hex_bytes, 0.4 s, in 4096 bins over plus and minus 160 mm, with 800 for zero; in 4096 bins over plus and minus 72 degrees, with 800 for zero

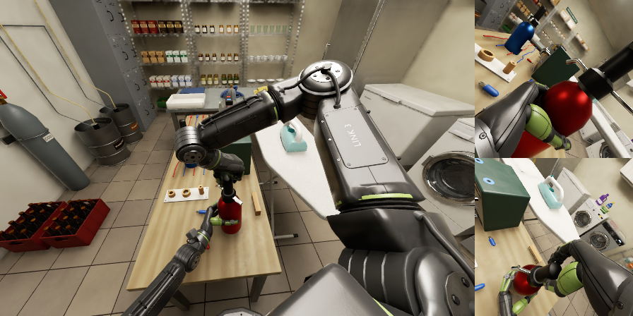R -29 395 363, -1 100 0, 81 0 59, 27, tips 16 21 124, 24 64 125, 6 63 125, -10 42 56, -22 42 51. L -28 575 369, 90 9 42, 42 2 -91, 94, tips 15 12 123, 21 -100 126, 5 -94 126, -13 -95 122, -27 -95 107. Base. Head -30 39. Camera 692, 0 63 77, 100 0 0

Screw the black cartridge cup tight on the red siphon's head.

7FB7FA7F780180590FA087F370D8258148BB81F8028CD82D8008008008008008008008008028008008002E5800800800800800800800800800800815803800800800800800800800800
